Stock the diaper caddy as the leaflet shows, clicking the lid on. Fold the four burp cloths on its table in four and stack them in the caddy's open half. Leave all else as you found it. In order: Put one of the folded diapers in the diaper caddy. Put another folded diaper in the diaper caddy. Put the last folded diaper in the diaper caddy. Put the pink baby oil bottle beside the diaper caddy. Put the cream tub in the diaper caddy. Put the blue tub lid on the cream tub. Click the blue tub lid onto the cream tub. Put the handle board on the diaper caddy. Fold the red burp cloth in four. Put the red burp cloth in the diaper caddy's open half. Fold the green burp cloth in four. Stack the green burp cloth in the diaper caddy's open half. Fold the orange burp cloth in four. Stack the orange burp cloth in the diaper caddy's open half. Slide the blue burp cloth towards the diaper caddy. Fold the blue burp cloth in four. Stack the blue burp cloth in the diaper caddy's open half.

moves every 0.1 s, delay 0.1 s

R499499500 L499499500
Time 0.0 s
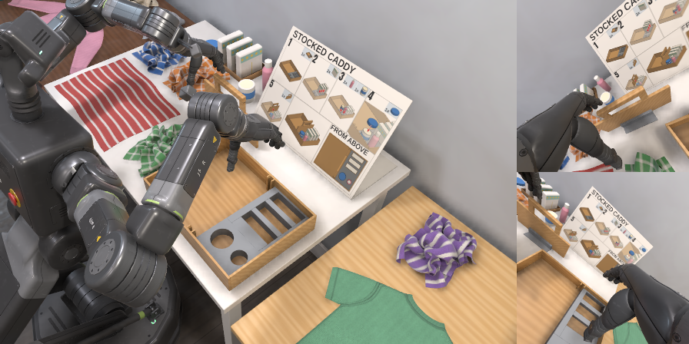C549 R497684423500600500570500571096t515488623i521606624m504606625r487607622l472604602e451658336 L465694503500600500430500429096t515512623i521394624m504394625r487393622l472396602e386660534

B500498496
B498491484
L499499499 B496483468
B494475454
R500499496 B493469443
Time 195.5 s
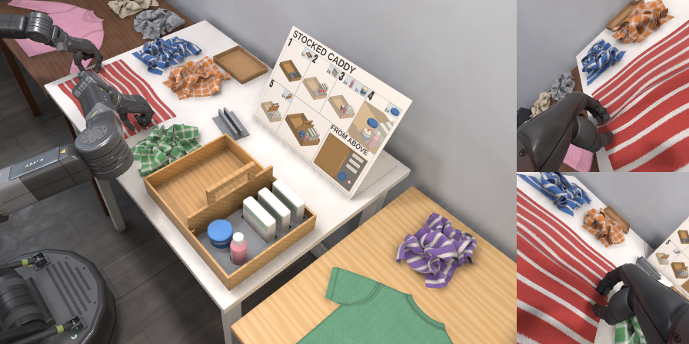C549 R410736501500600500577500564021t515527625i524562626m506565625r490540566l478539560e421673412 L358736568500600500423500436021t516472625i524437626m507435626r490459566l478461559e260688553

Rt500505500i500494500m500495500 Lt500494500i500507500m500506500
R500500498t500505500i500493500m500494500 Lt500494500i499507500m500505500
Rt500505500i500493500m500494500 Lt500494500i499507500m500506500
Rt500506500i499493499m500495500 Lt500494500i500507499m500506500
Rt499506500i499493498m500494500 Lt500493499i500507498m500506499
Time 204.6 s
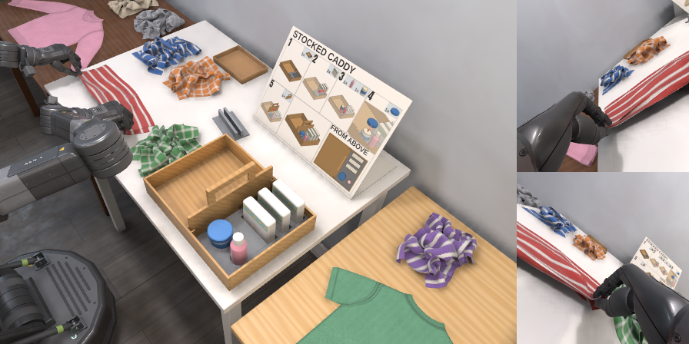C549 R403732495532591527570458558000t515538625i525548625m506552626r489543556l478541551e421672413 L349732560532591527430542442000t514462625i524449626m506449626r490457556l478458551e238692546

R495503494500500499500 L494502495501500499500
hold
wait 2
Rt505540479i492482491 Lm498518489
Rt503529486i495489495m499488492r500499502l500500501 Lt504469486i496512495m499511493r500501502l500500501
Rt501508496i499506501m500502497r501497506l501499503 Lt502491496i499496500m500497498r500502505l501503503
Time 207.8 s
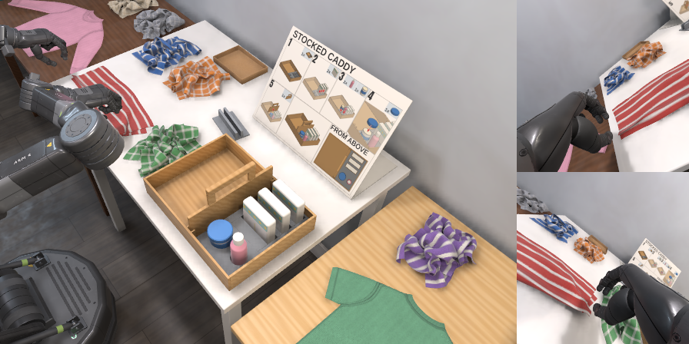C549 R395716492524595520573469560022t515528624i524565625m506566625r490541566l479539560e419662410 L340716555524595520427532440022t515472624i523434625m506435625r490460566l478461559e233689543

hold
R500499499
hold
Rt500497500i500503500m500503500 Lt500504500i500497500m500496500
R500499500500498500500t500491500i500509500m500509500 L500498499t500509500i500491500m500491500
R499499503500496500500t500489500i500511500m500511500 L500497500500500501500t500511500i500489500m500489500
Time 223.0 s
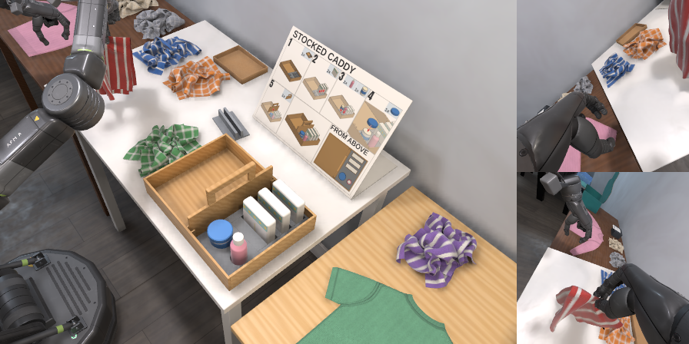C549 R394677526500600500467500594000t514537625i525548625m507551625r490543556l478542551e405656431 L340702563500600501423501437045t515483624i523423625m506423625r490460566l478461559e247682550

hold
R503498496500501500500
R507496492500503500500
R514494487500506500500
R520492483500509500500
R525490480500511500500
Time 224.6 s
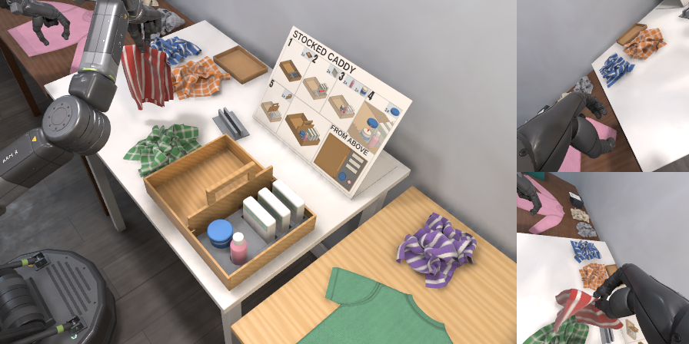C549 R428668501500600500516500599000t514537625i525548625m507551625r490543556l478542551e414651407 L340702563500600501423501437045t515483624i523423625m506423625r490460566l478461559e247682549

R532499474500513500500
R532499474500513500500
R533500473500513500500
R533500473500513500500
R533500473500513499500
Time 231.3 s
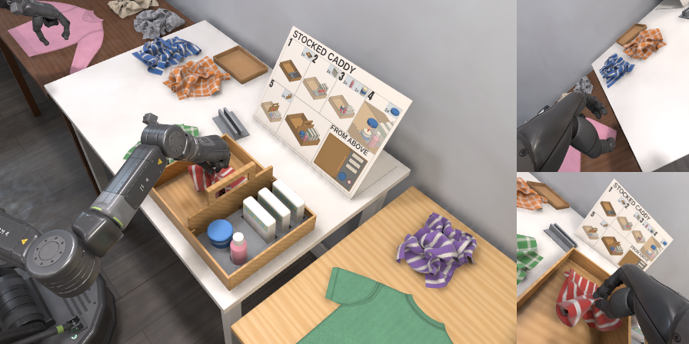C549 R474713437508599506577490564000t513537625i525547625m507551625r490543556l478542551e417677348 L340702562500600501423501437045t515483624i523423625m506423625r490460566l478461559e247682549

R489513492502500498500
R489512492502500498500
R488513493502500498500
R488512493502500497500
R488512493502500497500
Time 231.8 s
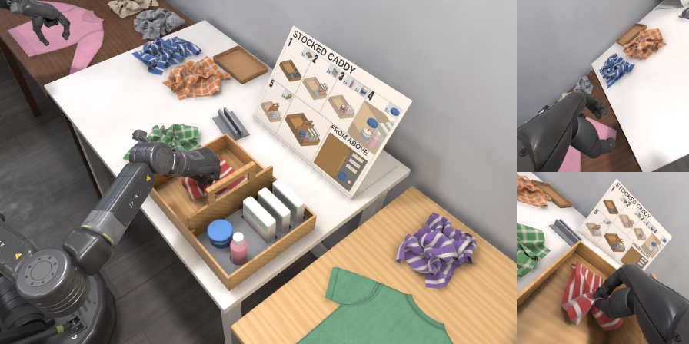C549 R468720434512599509576485563000t513537625i525547625m507551625r490543556l478542551e413682341 L340702562500600501423501437045t515483624i523423625m506423625r490460566l478461559e247682549

R488512493503500497500
R488512493503500498500
R487511492502500498500
R487510492501500498500
R486510492502500498500
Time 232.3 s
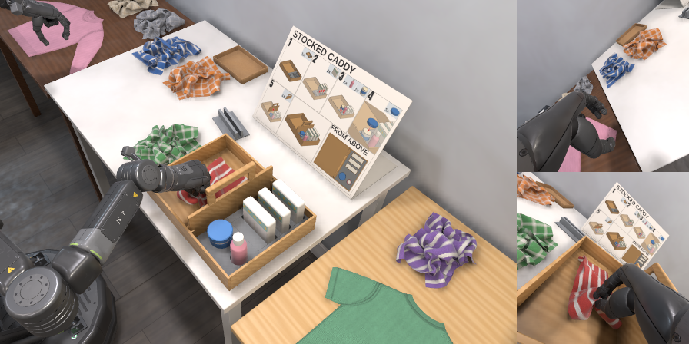C549 R463727430516598513575479562000t513537625i525547625m507551626r490543556l478542551e409686334 L340702562500600501423501437045t515483624i523423625m506423625r490460566l478461559e247682549

R487508493502500498500
R489506493
R492504495
R494503497500500499500
hold
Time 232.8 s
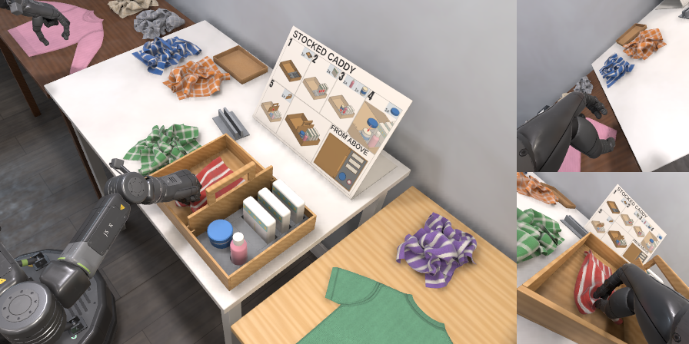C549 R457731427519597515575476562000t513537625i525547625m507551626r490543556l478542551e404689329 L340702562500600501423501437045t515483624i523423625m506423625r490460566l478461559e247682549

hold
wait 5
Rt506536482i493485492m498484490
R499499500t504519492i497497498m499496496r500500502l501498502
Rt502499498i500513501m500509499r500498507l500499504
Rt502491500i500517501m500514500r501498509l500498505
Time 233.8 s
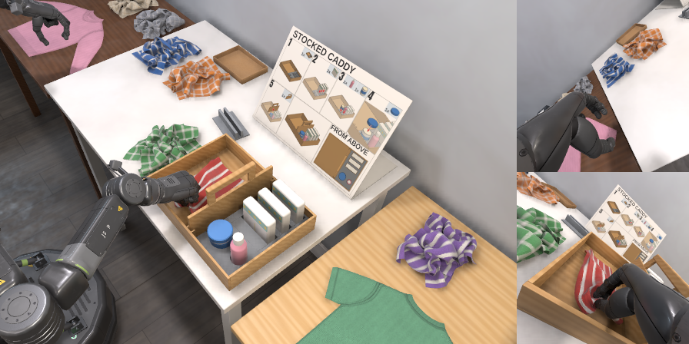C549 R457732427520597515575475562000t513537625i525548625m506552625r490543557l478541551e404689329 L340702562500600501423501437045t515483624i523423625m506423625r490460566l478461559e247682549

Rt502489501i500518501m500514501
Ri499510500m500508501l500500502
Rt500497500i499503499m500502500l501500502
Rm500499500
Ri500499500l500500502
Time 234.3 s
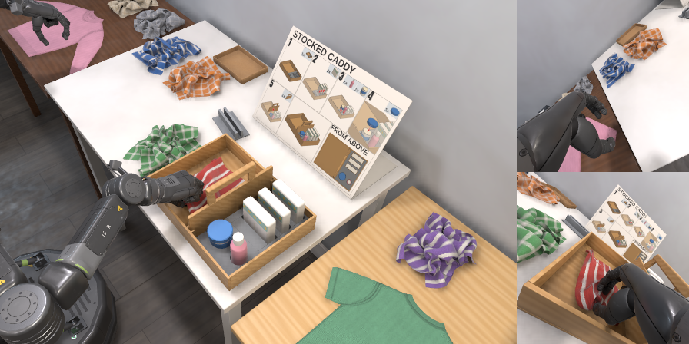C549 R457732427520597515575475562023t515528624i524566625m506566625r491541565l479539558e404689329 L340702562500600501423501437045t515483624i523423625m506423625r490460566l478461559e247682549

Rl500500502
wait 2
R499495500500500501500
R498491499
R497485498499500501500
R496481498498500502500
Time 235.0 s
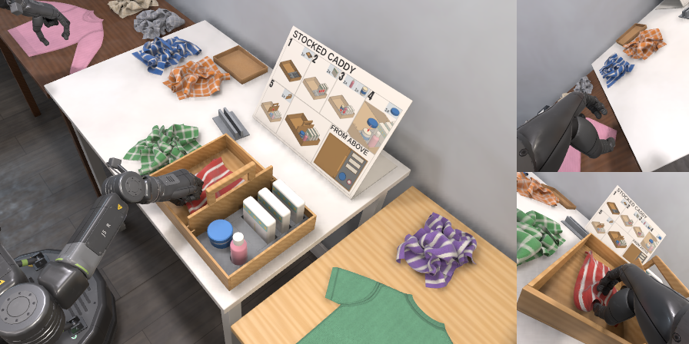C549 R456729427519597515575476562022t515528624i524566625m506566625r491541566l479539559e404689329 L340702562500600501423501437045t515483624i523423625m506423625r490460566l478461559e247682549

R496475498498500504500
R496471499497500505500
R495470500495500506500
R493470501494499506500
R493470502494497506500
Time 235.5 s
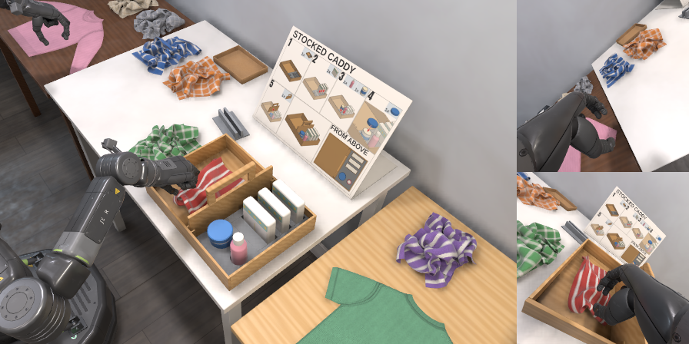C549 R454717426511599509576486563022t515528624i524566625m506566625r491541566l479539559e406687331 L340702562500600501423501437045t515483624i523423625m506423625r490460566l478461559e247682549

R492470503495496506500e508484513
R492473504496495506500e507483513
R493477504496496505500
R495484503497497503500
R497488503498497502500
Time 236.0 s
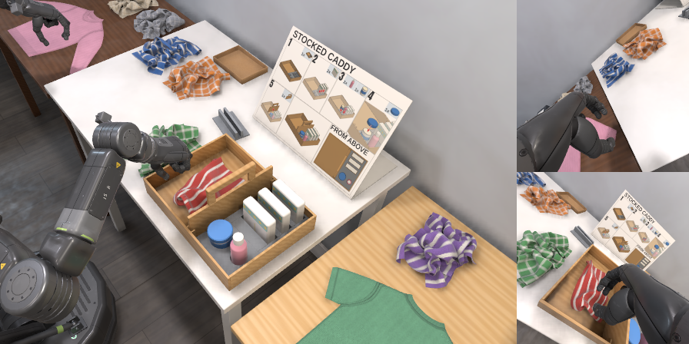C549 R450704427501600502573498569022t515528624i524566625m506566625r491541566l479539559e410680337 L340702562500600501423501437045t515483624i523423625m506423625r490460566l478461559e247682549

hold
hold
R499499499
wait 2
R497499501t500496500i500504500m500504500 L503499497500501500500t500494500i500505500m500504500
R495500504 L509500494499503500500
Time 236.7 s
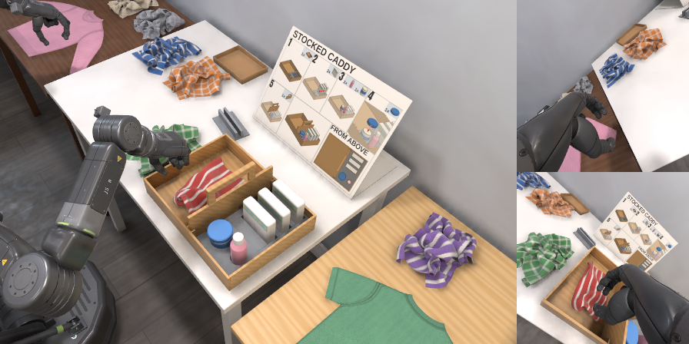C549 R450702428500600500571500570022t515528624i524566625m506566625r491541566l479539559e411678339 L340702562500600501423501437045t515483624i523423625m506423625r490460566l478461559e247682549

R491500508i500503500m500503500 L518500490499506500500i500505500m500504500
R488500511 L525500487500509500500t500496500i500504500m500504500
R485501515 L532501484500511500500i500502500m500501500
R483501517 L537501481500512500500t501488498i500506499m500506499r500500498l501500498e532492506
R481501518 L540501480500513500500t500499500i500501500m500501500r499500500l501500500
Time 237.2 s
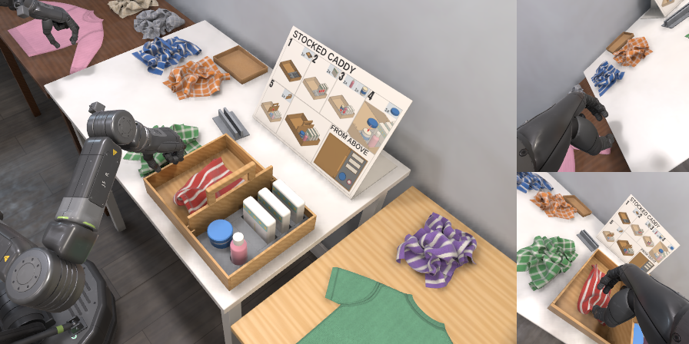C549 R445703433500600500571500570030t515525624i524569625m506569625r491541566l479539559e412677341 L351703557500600500416500446032t515476624i523430625m506429625r490460566l478461559e256681552

R481500519 L541500479500514500500t500492498i500505499m500505499r500500499l500500499
R481500518 L541501479500514499500t499505501i500498501m500499501r500500501l500500501
R481501518e505488515 L541501478500513499500
R480501518 L540501478500513500500
R481501518 L540501479500513500500i500499500
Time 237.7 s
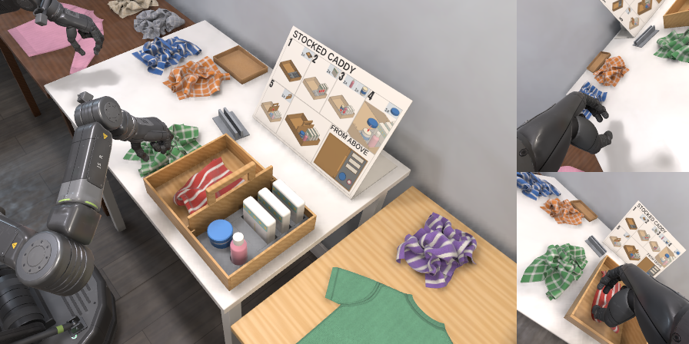C549 R436704442500600500571500570030t515525624i524569625m506569625r491541566l479539559e415673347 L372704547499600500405499468026t515473624i523432626m506431625r490460566l479461559e275678554

R481502518 L540502479500514499500
R481503519500501500500 L540504478499514499500e539498493
R481505518 L538505477499514499500
R481507517500501500500 L536507476500515499500
R483510515500501500500 L534511474500515499500
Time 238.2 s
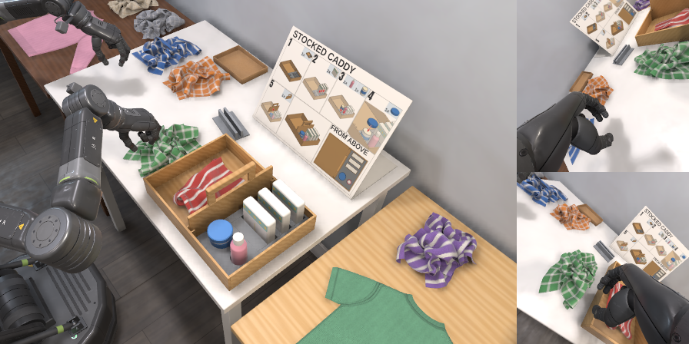C549 R427706452500600500572500570030t515525624i524569625m506569625r491541566l479539559e418668356 L393706536499600499400499492029t515475624i523431626m506431625r490460566l479461559e295677551

R483512515500502500500 L534513473500516499500
R484514515 L533515473500516500500
R483514515500502500500 L532515473500516499500
R483514514500502500500e504494522 L532515472500516499500e535509482
R483514514500503499500 L532515472500516499500e537508478
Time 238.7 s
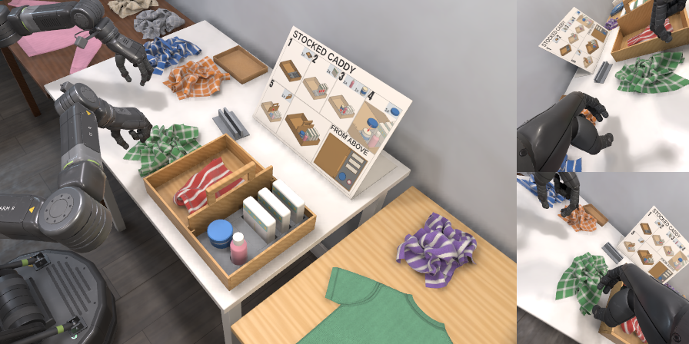C549 R419712460500600500574500568030t515525624i524569625m506569625r491541566l479539559e421666366 L411713523499600499402499520029t515475624i523431626m506431625r490460566l479461559e313682544

R483513515 L532515472500516500500e537509474
R483514515500502500500 L531515473500515499500e537510472
R486512513500502500500 L528514476500514499500
R488510511500502500500 L523511480500512499500
R490507508 L516507485500509499500
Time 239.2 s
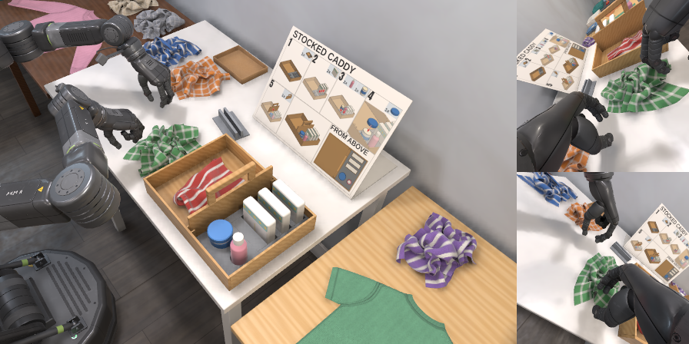C549 R411720467500600500576500564030t515525624i524569625m506569625r491541566l479539559e423664377 L427721509499600499411500546029t515475624i523431626m506431625r490460566l479461559e332686532

R492504505 L510504490500506499500
L504502495
R498500501
hold
hold
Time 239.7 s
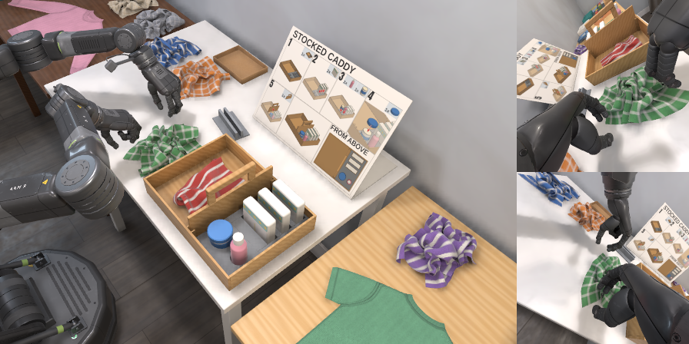C549 R408722469500600500577500564030t515525624i524569625m506569625r491541566l479539559e423664382 L433724504500600499416500554029t515475624i523431626m506431625r490460566l479461559e338688525

hold
hold
hold
L498498502
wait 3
R499500500 L499500500
R499503501 L499503499
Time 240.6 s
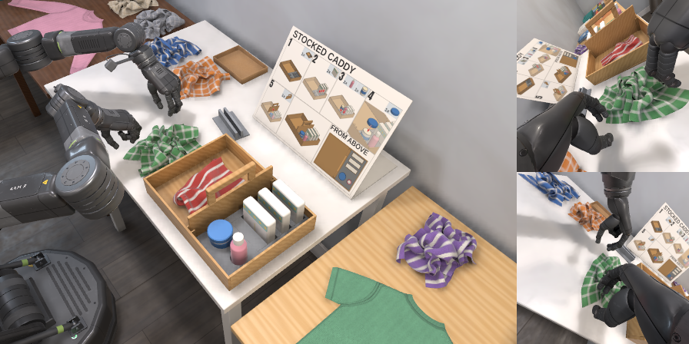C549 R409722469500600500577500564030t515525624i524569625m506569625r491541566l479539559e423664382 L433724505500600499416500554029t515475624i523431626m506431625r490460566l479461559e338688525

R498507502 L501506498
R498510502 L502509497501500500500
R499513502 L503512497
R499514503500501500500 L504514496
R500514504 L505514495
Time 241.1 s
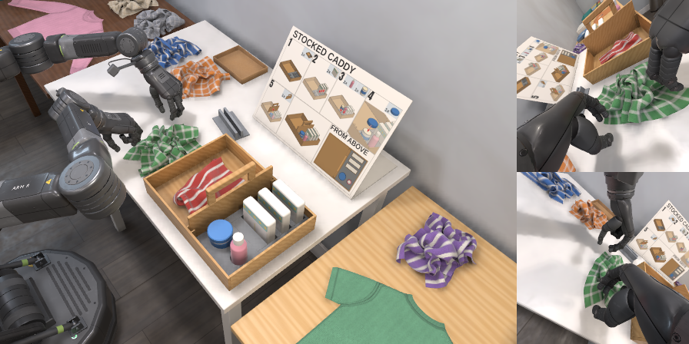C549 R409727470500600500577500564030t515525624i524569625m506569625r491541566l479539559e424666383 L434728504500600500416500554029t515475624i523431626m506431625r490460566l479461559e339690524

R500514504 L506512494
R501512503 L506510494
R501509502 L506507495
R501506502 L504504496e506498492
R500503502 L502502498e506496494
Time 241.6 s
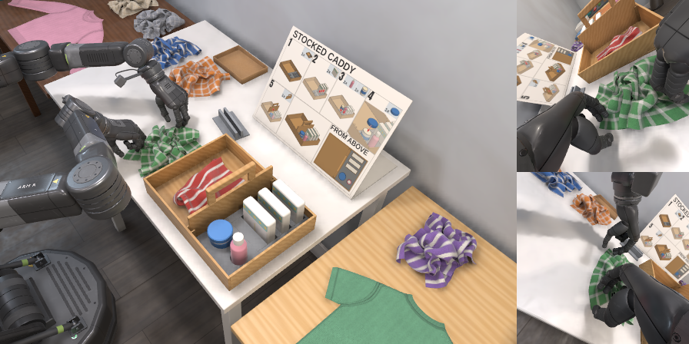C549 R409734472500600500578500563030t515525624i524569625m506569625r491541566l479539559e425670386 L438734501500600500416500554029t515475624i523431626m506431625r490460566l479461559e342693519

L500500499
L499499499
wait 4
R498499500
hold
hold
hold
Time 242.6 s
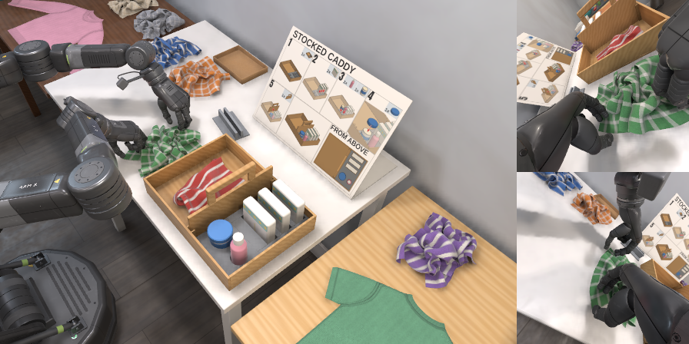C549 R410735472500600500578500563030t515525624i524569625m506569625r491541566l479539559e425671386 L439735501500600500416500554029t515475624i523431626m506431625r490460566l479461559e343692518

L499499500
R499500500 L499500500
R499501500 L499501500
R499502500500499500500 L499502500
R499502500 L499502500
R499502500 L498502500
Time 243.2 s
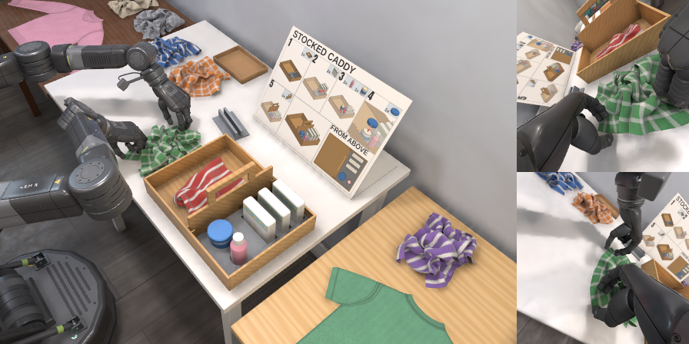C549 R410736472500600500577500564030t515525624i524569625m506569625r491541566l479539559e425671386 L439736501500600500416500554029t515475624i523431626m506431625r490460566l479461559e343692518

L498501500
R499500500
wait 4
L498500500
hold
hold
Rt500505500i500495500m500495500 Lt500495500i500505500m500505500
hold
